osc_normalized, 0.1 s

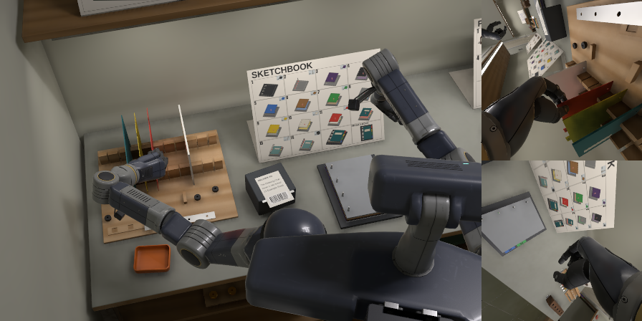R 621 19 290, -10 -65 -75, 73 47 -50, 9, tips 15 30 124, 15 64 126, 6 44 74, -10 40 66, -21 39 60. L 465 686 144, 83 33 -45, -32 94 11, 0, tips 18 -42 123, 23 -57 123, 6 -55 125, -10 -40 66, -22 -39 59. Base. Camera -494 141 1422, 61 18 -77, 23 -97 -4

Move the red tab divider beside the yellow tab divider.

[0.000, 0.000, 0.000, 0.000, 0.000, 0.000, 0.81, 0.000, 0.000, 0.000, 0.000, 0.000, 0.000, 0.000, 0.000, 0.000, 0.000, 0.000, 0.000, 0.000, 0.000, 0.000, -0.001, -0.001, 0.005, 0.000, 0.000, 0.000, 0.94, 0.000, 0.000, 0.000, 0.000, 0.000, 0.000, 0.000, 0.000, 0.000, 0.000, 0.000, 0.000, 0.000, 0.000, 0.000, 0.000, 0.000, 0.000]
